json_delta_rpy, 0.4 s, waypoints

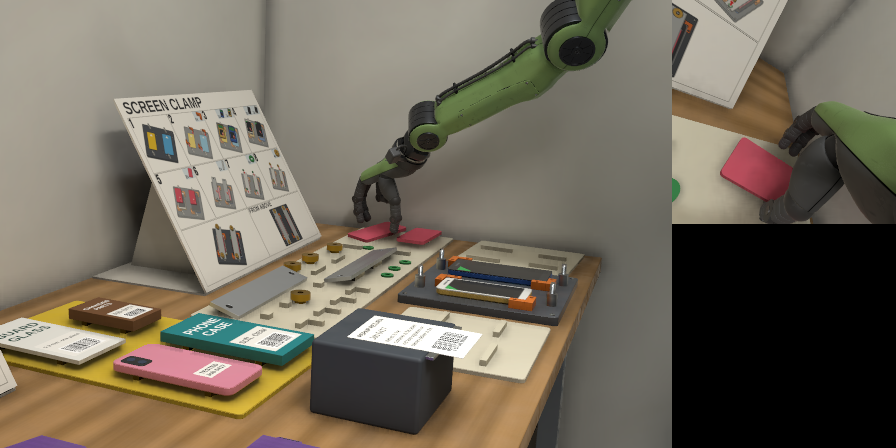R 394 -618 36, -6 -14 -99, 61 -79 8, 65, tips 15 7 124, 24 87 125, 6 86 125, -10 40 66. Base. Camera 596 915 345, -8 -98 -20, -100 7 4

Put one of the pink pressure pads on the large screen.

{"arm": {"position": {"x": 0.0, "y": 0.6, "z": -13.2}, "rotation": {"roll": 0.4, "pitch": -0.3, "yaw": 0.5}, "thumb": {"thumb_x": 0.3, "thumb_y": -0.1, "thumb_z": 0.0}, "index": {"index_x": 0.2, "index_y": -0.3, "index_z": 0.0}, "middle": {"middle_x": -0.2, "middle_y": 0.6, "middle_z": 0.0}, "ring": {"ring_x": 0.0, "ring_y": 0.1, "ring_z": 0.0}}}
